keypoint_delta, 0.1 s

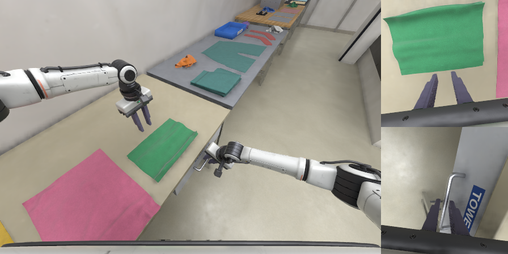R 93 682 346, -26 90 34, -78 -40 49, 23. L -207 483 413, 0 100 0, -57 0 -82, 36. Base. Head 0 50. Camera 1373, 0 77 64, 100 0 0

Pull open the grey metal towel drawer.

R498505503500500500500500500 L500500500 B500500500
